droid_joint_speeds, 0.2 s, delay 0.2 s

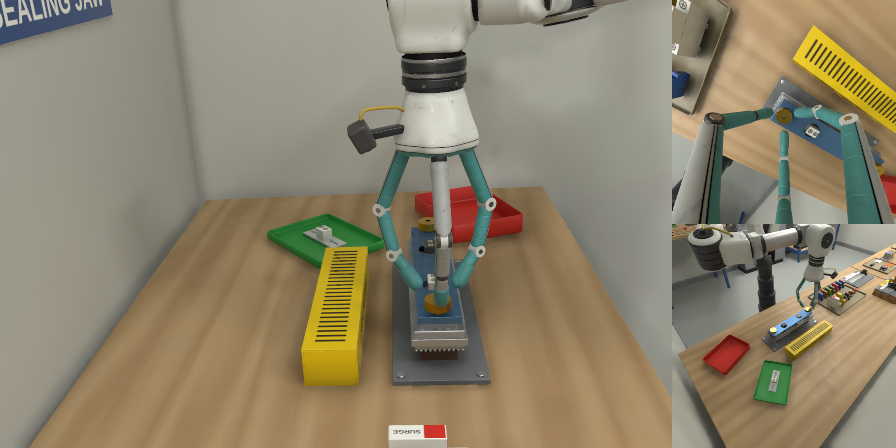R joints 76 38 -82 118 80 -94 164, 504 -90 97, 0 0 -100, 8 -100 0, 36, tips 0 -25 200, 21 12 199, -21 12 199. Torso joints 414. Base. Camera 508 583 429, 13 -92 -36, -99 -12 -7

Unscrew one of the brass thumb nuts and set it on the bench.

[-0.03, 0.00, -0.01, -0.01, -0.03, 0.02, -0.01, 0.82, 0.000, 0.020, 0.003, -0.013, -0.009, 0.000, 0.016, -0.009, 0.000, 0.000, 0.000, 0.000, 0.00]
